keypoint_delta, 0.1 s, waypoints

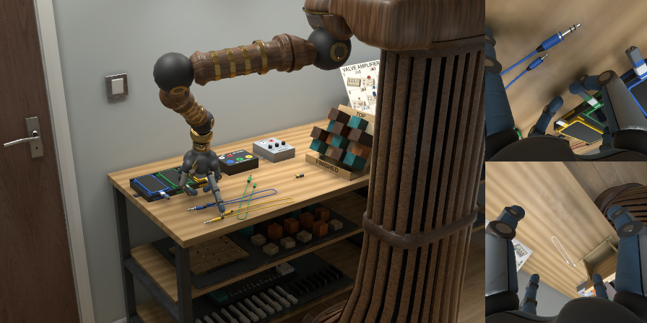R 671 654 2333, 0 100 0, -83 0 -55, 195, tips 0 -110 179, 109 0 179, 0 109 179, -109 0 179. L -159 920 1870, -6 99 10, -83 0 -56, 23, tips 0 21 163, 146 0 157, 0 -21 163, -146 0 158. Base. Camera 938, 0 39 92, 100 1 0

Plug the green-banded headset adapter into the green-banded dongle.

R500500501i500500500m500500500r500500500 L496500504496499501504499504t500502501i500500500m500500500r499500499 B500500500
